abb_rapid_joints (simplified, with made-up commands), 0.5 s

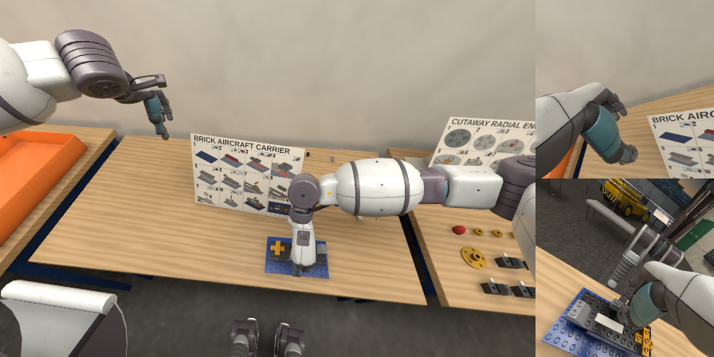R joints 84 38 -106 123 -81 79 81, 306 -78 85, -3 0 -100, -100 -1 3, 9, tips 22 44 153, 30 74 155, 6 74 154. L joints 121 79 -108 129 55 -75 76, 588 386 350, 0 0 -100, -93 -36 0, 69, tips 21 -13 153, 30 -103 155, 6 -102 154. Torso joints 529. Base. Camera 149 9 734, 58 7 -81, 12 -99 0
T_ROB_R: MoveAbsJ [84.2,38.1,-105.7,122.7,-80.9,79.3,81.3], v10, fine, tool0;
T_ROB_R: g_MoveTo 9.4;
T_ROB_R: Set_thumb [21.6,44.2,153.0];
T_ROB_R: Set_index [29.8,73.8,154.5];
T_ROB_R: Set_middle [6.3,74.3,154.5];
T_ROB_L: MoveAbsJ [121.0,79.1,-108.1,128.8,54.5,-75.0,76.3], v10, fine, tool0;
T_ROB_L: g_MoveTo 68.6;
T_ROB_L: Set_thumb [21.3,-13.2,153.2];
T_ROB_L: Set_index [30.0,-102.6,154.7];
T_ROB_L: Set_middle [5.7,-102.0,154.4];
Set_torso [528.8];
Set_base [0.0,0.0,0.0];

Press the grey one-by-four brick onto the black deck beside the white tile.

T_ROB_R: MoveAbsJ [83.9,37.4,-106.0,121.9,-81.3,79.8,80.1], v20, fine, tool0;
T_ROB_R: g_MoveTo 0.0;
T_ROB_R: Set_thumb [24.9,72.4,141.6];
T_ROB_R: Set_index [28.9,54.4,147.1];
T_ROB_R: Set_middle [6.3,64.9,150.5];
T_ROB_L: g_MoveTo 68.3;
T_ROB_L: Set_thumb [21.5,-13.5,153.2];
T_ROB_L: Set_middle [5.7,-101.7,154.4];
Set_base [0.1,0.2,0.0];
